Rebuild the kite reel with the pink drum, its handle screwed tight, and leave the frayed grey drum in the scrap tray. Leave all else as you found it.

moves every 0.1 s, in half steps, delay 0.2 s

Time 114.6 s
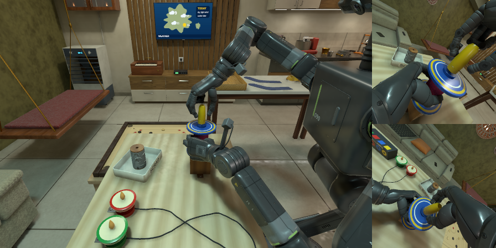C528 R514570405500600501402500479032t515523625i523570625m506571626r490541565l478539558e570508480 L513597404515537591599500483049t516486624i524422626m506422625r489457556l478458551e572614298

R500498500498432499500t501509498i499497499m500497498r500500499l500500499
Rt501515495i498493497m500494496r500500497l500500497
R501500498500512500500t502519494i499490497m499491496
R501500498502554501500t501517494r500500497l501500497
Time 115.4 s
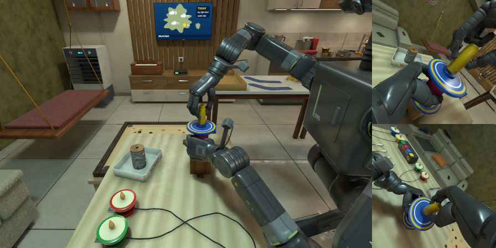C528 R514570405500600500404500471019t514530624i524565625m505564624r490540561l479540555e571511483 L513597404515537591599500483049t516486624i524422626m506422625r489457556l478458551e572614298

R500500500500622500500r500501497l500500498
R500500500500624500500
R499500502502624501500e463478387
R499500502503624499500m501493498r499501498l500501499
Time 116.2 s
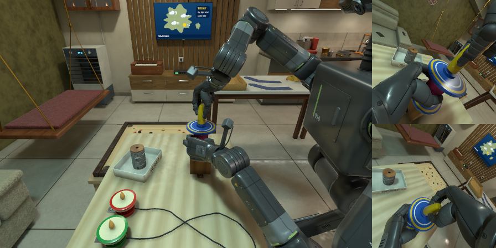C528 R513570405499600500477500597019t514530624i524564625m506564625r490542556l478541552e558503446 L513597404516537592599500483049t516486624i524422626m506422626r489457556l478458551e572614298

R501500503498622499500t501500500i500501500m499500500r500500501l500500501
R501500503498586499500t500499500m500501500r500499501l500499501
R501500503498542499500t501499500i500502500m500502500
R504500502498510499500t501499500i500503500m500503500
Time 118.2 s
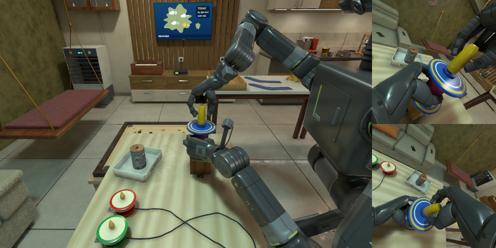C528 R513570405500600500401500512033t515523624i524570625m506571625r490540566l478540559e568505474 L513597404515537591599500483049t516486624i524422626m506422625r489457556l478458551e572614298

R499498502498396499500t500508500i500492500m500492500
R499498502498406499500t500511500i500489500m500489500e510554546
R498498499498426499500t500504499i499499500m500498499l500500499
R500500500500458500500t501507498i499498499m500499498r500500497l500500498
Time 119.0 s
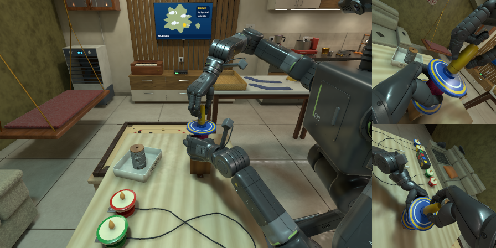C528 R513570406500600500420500440020t515530623i523566625m506565624r490540563l479539557e572517488 L513597404515537591599500483049t515486624i524422626m506422625r489457556l478458551e572614298

R501500498500606500500r500500497l500500498
R500500500500614500500i499493498r500500497l500500498
R500500500500620500500
R500500500500624500500m500494499r500501498l500501498
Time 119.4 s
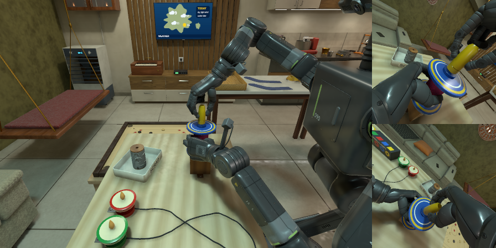C528 R514570405500600499400500504020t515530623i524565625m506565624r490540560l479539554e569506477 L513597404515537591599500483049t515486624i524422626m506422626r489457556l478458551e572614298

R499500502502624501500e462474384
R499500502502624501500
R499500502500624500500t502514496r499501499l500501499
R501500503498624499500
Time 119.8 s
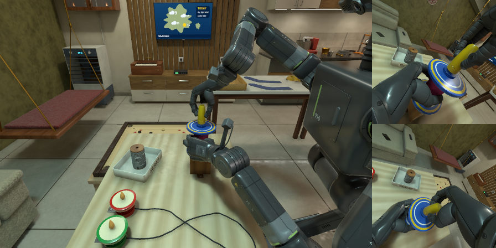C528 R513570405499600500428500569020t514529624i524564625m506564625r490541558l479540552e563502461 L513597404515537592599500483049t516486624i524422626m506422626r489457556l478458551e572614298

R501500503499624497500e472526426
R501500503499624497500t503515496i499495499r500501499l500501499
R501500503500622500500t503514497
R501500503500592500500t501507498i500498499m500498499
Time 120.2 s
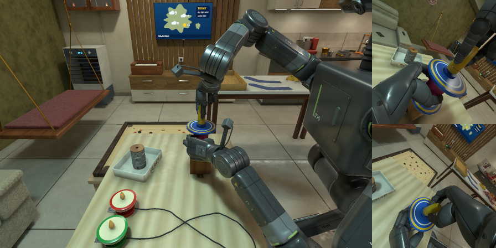C528 R513570405500600500514500599020t514529624i524564625m506564625r490541557l478542551e556506440 L513597404516537592599500483049t516486624i524422626m506422626r489457556l478458551e572614298

R501500503498548499500t500499500i500500499m500500499r500499501l500499501
R503500503498486499500i500501500m500501500
R503500503497430501500t501498500i500502500m500501500e516470518
R502498501499392502500i500503500m500502500
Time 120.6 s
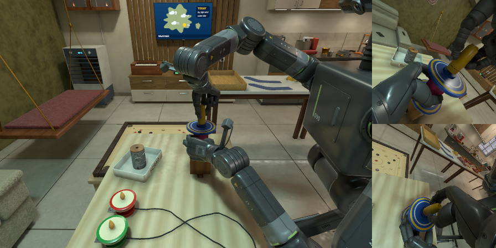C528 R513570405500600500552500585022t513527624i524565624m506565624r490541557l478542551e553510437 L513597404516537592599500483049t516486624i524422626m506422626r489457556l478458551e572614298

R502498501500378500500t500498500i500503500m500503500e531456549
R502498501500378500500m500503500
R501498503500378500500
R503498503500378500500t500499500i500501500m500502500r500500502l501500501
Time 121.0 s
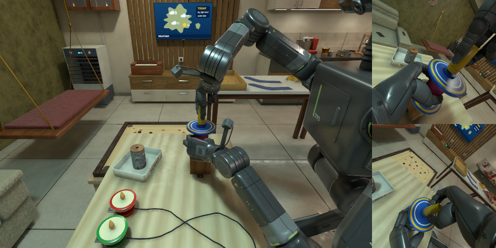C528 R513571405500600500474500597028t514525624i524568625m506568625r490541557l478541552e559502446 L513597404516537592599500483049t516486624i524422626m506422626r489457556l478458551e572614298

R504498502500378500500i500501500r500500504l500500502e535498602
R504498502500378500500i500502500l500500503
R502496501500380500500t501499500r500500504l501498505
R502498501500382500500i500501501m500501501r500500504
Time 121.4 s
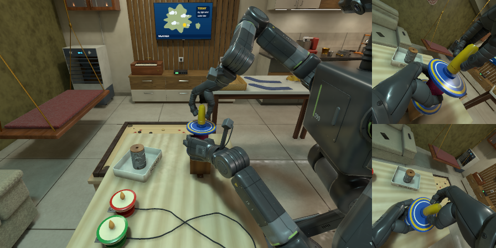C528 R513570405500600500411500545030t514524624i524569625m506570625r490541561l478541554e565501465 L513597404515537592599500483049t515486624i524422626m506422626r489457556l478458551e572614298

R502498501500384500500r500500504l500500502e534550594
R502500501498392499500t500504500i500497500m500496500r500500503l500500502
R499498502498402499500t500510501i500491500m500490500
R497498501498408499500t500501500i500498500m500499500
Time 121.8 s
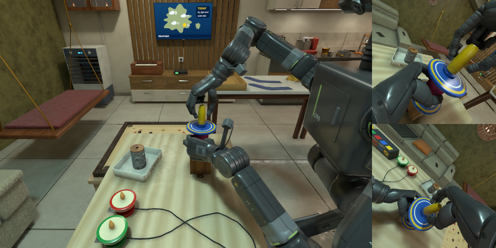C528 R514570405500600501403500477032t515523624i524570626m507571626r490541565l478540558e570508480 L513597404515537591599500483049t515486624i524422626m506422625r489457556l478458551e572614298

R497498501500434500500t500504499i499497499m500498499r500500499l501500500
R500500500499466502500t501509496i499495498m500497497r500500497l501500497
Rt501512496i499494498m499495497
Rt500507498i499496499m500498499r500500497
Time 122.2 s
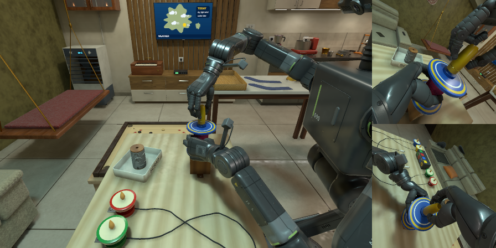C528 R513570406499600500429500430022t516528624i524566625m507565624r490540565l479539558e572519489 L513597404515537591599500483049t516486624i524422626m506422625r489457556l478458551e572614298

Rt500508499i499495499m500497500r500500497l500500498
R501498498501512498500l500500498
R503500499501542498500r500500497l501501498
R503500499501570498500t500509498i500494499m500496499r500500497l501501498e502448472
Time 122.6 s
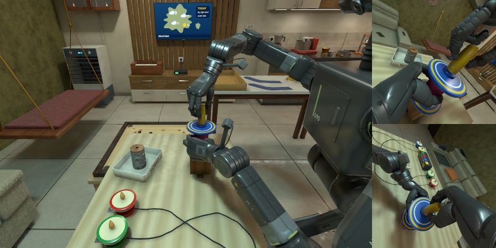C528 R513570406499600500428499431021t516529624i523566625m506565625r490540561l479539555e572519489 L513597404515537591599500483049t515486624i524422626m506422625r489457556l478458551e572614298

R502502501500592500500
R500502500500604500500t502511497i499493498m500494498r500501497l500500498e479450440
R500500500500612500500t502510497
R500500500500618500500t502512497l500501499
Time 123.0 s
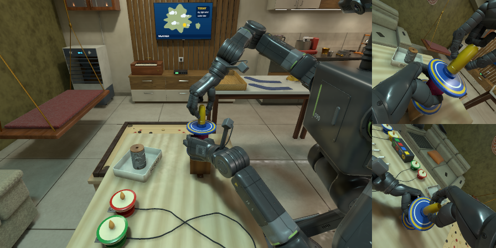C528 R513570406500600500402500480020t514529624i524565625m507565625r490540558l479540553e571509482 L513597404515537591599500483049t515486624i524422626m506422625r489457556l478458551e572614298

R500500500500622500500t503514496i499493498m499494498r499501499l500501499
R500500500502624501500t503515496e462470384
R500500500502624501500r500501499l500501499
R500500500500624500500r500502499
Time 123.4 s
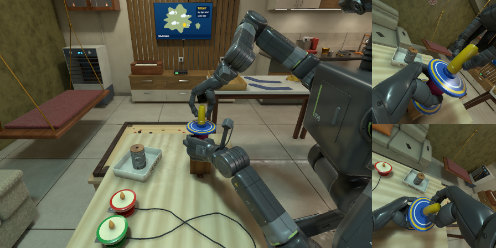C528 R513570405500600499418500557020t514529624i524564625m506564624r490542557l479541551e563502463 L513597404515537592599500483049t516486624i524422626m506422625r489457556l478458551e572614298

R499500502500624500500
R499500502498622499500e470522421
R501500503498624499500
R501500503498624499500
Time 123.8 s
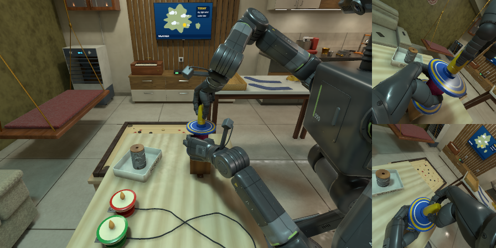C528 R513570405499600500487500599020t514529624i524564625m506563624r490543556l478542551e557504444 L513597404516537592599500483049t516486624i524422626m506422626r489457556l478458551e572614298

R501500503501604498500t502509498i499496499m500497499
R501500503501562498500t500502500i500499500m500499500
R501502503498506499500t500499500i500501500m500501500
R501500503497444501500t501499500i500502500m500501500e511478514
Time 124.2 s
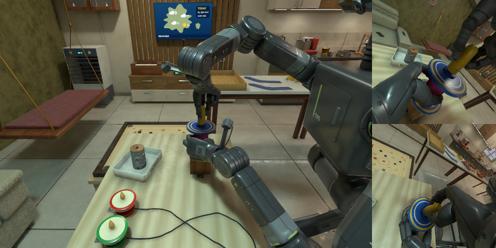C528 R513570405500600501549499587020t514528624i524564625m506564625r490543556l478542551e554509437 L513597404516537592599500483049t516486624i524422626m506422626r489457556l478458551e572614298

R501500503498402499500t501498500i500503500m500502500e525458527
R504498502500380500500t500498500i500503500m500503500
R504498502500378500500t500497500i500503500m500504500
R502496501500378500500m500503500
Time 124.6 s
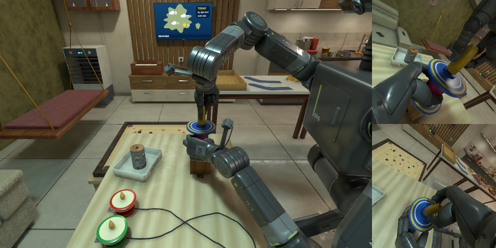C528 R513571405500600500501500600026t514525624i524567625m506566625r490543556l478542551e557504441 L513597404516537592599500483049t516486624i524422626m506422626r489457556l478458551e572614298

R502496501500378500500r500499501l500499501e531484586
R502498501500378500500i500501500m500501500r500499502
R504498502500378500500t501500500i500502500m500501500r500498506l501498505
R504498502500380500500r500499504l500499504e538524611
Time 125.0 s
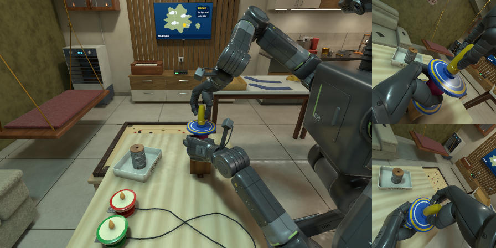C528 R513571405500600500426500567031t514523624i524569625m506569625r490542557l478541551e563501458 L513597404516537592599500483049t516486624i524422626m506422626r489457556l478458551e572614298

R504498502500380500500i499501500m501501500r500499506l501499506
R502498501500384500500r500499505
R501500503498388499500t500504500i500498500m500497500l501499504
R499498502498398499500t500509500i500492500m500491500
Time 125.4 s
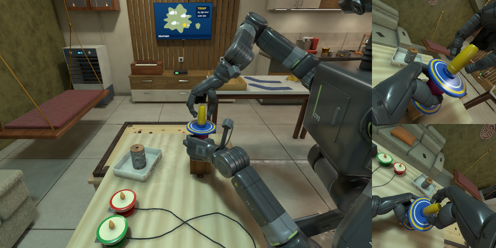C528 R513570405500600501400500502032t515523624i524571625m506570625r490541563l479540557e568505474 L513597404515537591599500483049t515486624i524422626m506422626r489457556l478458551e572614298

R499498502498404499500t500510500i500489500m500490500r500500501
R498498499500426500500t500503499i499500500m500499500e502540525
R501500498500458500500t501507498i499500499m500499498r500500499l500500498
R503500499500502500500t501513495i499497498m500497497r500500497
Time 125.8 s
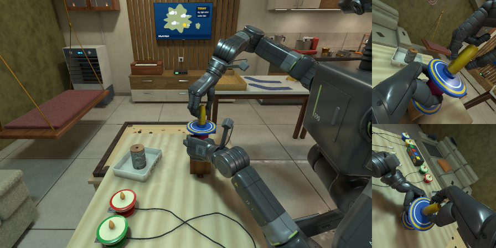C528 R513570406500600500421500438021t515528625i524565626m506564626r490540566l479539560e572516488 L513597404515537591599500483049t515486624i524422626m506422625r489457556l478458551e572614298

R503500499500546500500t501514496i499494499m500495498l501500497
R501500498500578500500t501514496i499493498m500493498r500500497
R501500498500598500500r500500497l501501497
R501500498500608500500i499493498r500500497
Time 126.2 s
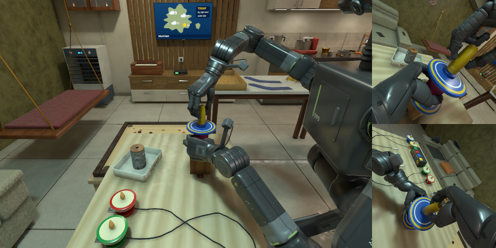C528 R513571406500600500413500452020t514530624i523566625m506565625r490540563l479539557e572514487 L513597404515537591599500483049t515486624i524422626m506422625r489457556l478458551e572614298

R500500500500614500500r500500497l500500498
R498500499500618500500r500500497l500500498
R498500499502622501500
R500500500503624499500
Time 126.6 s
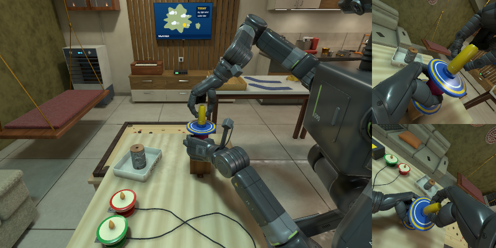C528 R514571405500600499401500514020t514530624i523566625m507564625r490540560l479540554e569506477 L513597404515537591599500483049t515486624i524422626m506422625r489457556l478458551e572614298

R499500502503626499500t503515496r500501498l500501498
R499500502501624498500e466504399
R501500503501624498500
R501500503501624498500t503514496i499495499m499495498r499501499
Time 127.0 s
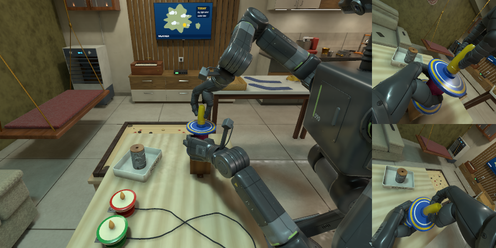C528 R513571405500600499453500588020t514529624i523565625m506564624r491541557l479541552e560502451 L513597404516537592599500483049t516486624i524422626m506422626r489457556l478458551e572614298

R501500503501624498500t501507498i500498499m500498499r500501500
R501500503500622500500t500499500i500501500m501500500r500500501
R501500503500594500500m501501500e484528468
R501500503500552500500t501499500i500502500m500502500r500499500
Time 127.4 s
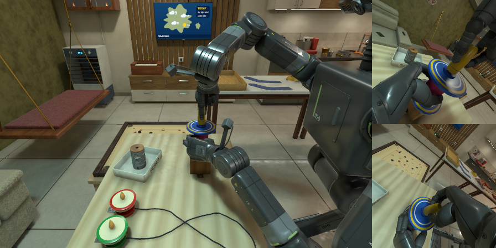C528 R513571405499600500533500594022t513528624i524565625m506565625r490541557l479541551e554508439 L513597404516537592599500483049t516486624i524422626m506422626r489457556l478458551e572614298

Rt501499500i500503500m500502500 Lt499480497i499511498m500512497
R504498502t501497500i500504500m500503500
Ri500501500
Rt500497500r500500501l500500501
